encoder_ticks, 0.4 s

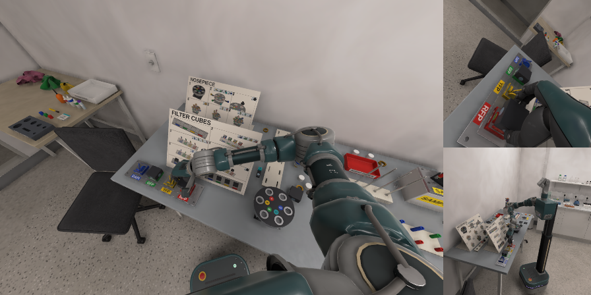R joints 67 34 -97 112 40 -47 38, 450 60 85, 3 0 -100, 59 81 2, 46, tips 15 16 124, 23 77 125, 5 76 125, -10 43 55, -22 42 51. Torso joints 825. Base. Head -14 51. Camera 128 -21 681, 61 -15 -78, -24 -97 0
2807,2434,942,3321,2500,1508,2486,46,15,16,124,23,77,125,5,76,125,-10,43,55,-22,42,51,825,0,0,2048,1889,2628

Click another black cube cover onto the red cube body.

2756,2434,939,3311,2408,1525,2503,31,18,54,113,22,57,121,5,58,120,-11,42,56,-22,42,51,825,0,0,2048,1889,2628
